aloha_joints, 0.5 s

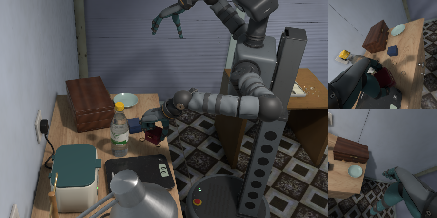R joints 125 26 -78 101 -90 102 -105, 406 -31 1105, 0 0 -100, 100 0 0, 96, tips 15 -12 123, 21 106 124, 4 106 125, -13 107 122, -28 104 102. L joints 54 114 -58 115 115 -48 -23, 339 388 904, 0 0 -100, -93 37 0, 47, tips 15 -16 124, 24 -79 126, 6 -78 125, -10 -43 56, -22 -41 51. Torso joints 622. Camera 122 1377 1712, 16 -81 -57, -97 -23 6
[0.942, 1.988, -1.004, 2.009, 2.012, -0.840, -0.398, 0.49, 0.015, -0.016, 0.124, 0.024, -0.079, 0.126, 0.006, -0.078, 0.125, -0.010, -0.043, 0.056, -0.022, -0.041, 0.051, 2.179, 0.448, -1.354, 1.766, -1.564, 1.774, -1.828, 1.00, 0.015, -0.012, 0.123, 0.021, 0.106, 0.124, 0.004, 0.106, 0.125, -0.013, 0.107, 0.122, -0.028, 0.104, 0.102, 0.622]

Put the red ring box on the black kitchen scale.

[0.992, 1.791, -1.137, 1.521, 2.208, -1.011, -0.958, 0.34, 0.016, -0.030, 0.122, 0.023, -0.072, 0.124, 0.006, -0.070, 0.123, -0.010, -0.042, 0.056, -0.021, -0.041, 0.051, 2.179, 0.452, -1.353, 1.769, -1.564, 1.774, -1.827, 1.00, 0.015, -0.012, 0.123, 0.021, 0.106, 0.124, 0.004, 0.106, 0.125, -0.013, 0.107, 0.122, -0.028, 0.104, 0.102, 0.622]
